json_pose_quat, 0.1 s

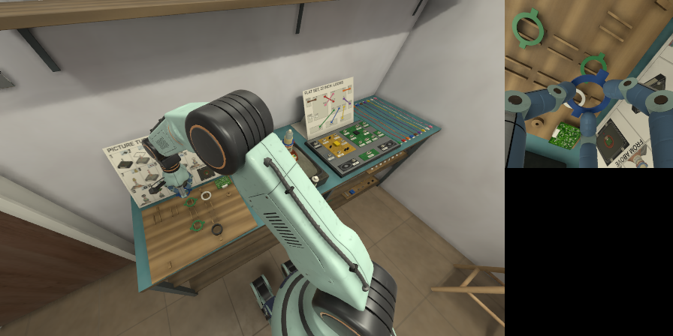R 502 258 140, 0 5 -100, 100 2 1, 33, tips 0 -23 146, 22 12 147, -22 12 147. Base. Camera 42 175 739, 56 -29 -77, -46 -89 0
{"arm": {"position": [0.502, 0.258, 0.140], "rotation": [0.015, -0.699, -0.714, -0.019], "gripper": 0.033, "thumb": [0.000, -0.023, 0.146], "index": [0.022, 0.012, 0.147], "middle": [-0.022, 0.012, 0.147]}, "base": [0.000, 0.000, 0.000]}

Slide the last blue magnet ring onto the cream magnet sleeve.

{"arm": {"position": [0.498, 0.209, 0.166], "rotation": [0.020, -0.699, -0.714, -0.022], "gripper": 0.018, "thumb": [0.000, -0.013, 0.142], "index": [0.007, 0.004, 0.140], "middle": [-0.007, 0.004, 0.140]}}
